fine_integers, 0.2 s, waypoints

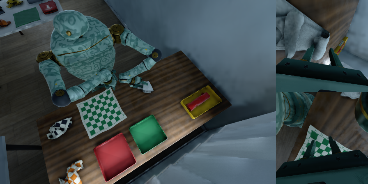R 309 31 98, -1 0 -100, 71 70 0, 44. L 404 294 50, 39 68 -62, 30 54 79, 49. Base. Camera 814 -3 1005, -37 21 -91, 50 87 0
30884,3062,9799,-12058,-28888,-9,4352,40378,29374,4969,6666,25487,12396,4868,0,0,0

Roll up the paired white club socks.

30878,3073,9798,-12058,-28890,-7,4318,40396,29468,5155,6683,25469,12407,5237,-8,-11,-1
